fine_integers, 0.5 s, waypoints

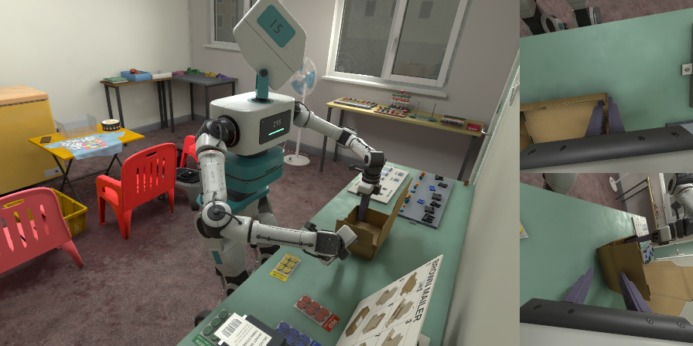R 515 -81 846, -2 82 -57, 42 53 74, 60. L 470 206 805, 0 -1 -100, -1 100 -1, 8. Base. Camera 764 -952 1520, -52 73 -44, 80 60 5
51484,-8134,84580,-5457,-25471,-13244,5993,46953,20614,80531,188,-31399,79,846,0,0,0

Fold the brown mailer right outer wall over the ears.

52777,-1533,86580,397,-28459,-12965,5995,46968,20559,80565,328,-31407,102,41,19,18,3
